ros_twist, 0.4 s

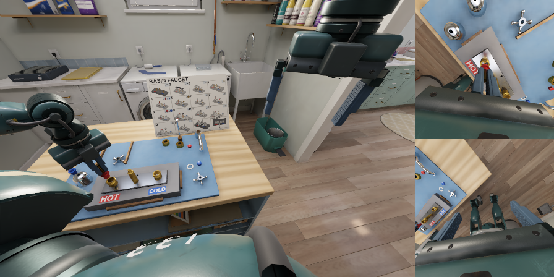R 387 -66 358, 0 0 -100, 0 -100 0, 110. L 248 429 137, 0 1 -100, 96 -27 0, 7. Base. Camera 109 28 493, 71 25 -66, 33 -94 0

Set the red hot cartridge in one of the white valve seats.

right_twist: {linear: {x: 0.000, y: 0.000, z: 0.000}, angular: {x: 0.00, y: 0.00, z: 0.00}}
right_gripper: {position: 0.110}
left_twist: {linear: {x: 0.000, y: -0.007, z: -0.009}, angular: {x: 0.00, y: 0.00, z: 0.00}}
left_gripper: {position: 0.000}
cmd_vel: {linear: {x: 0.000, y: 0.000}, angular: {z: 0.000}}
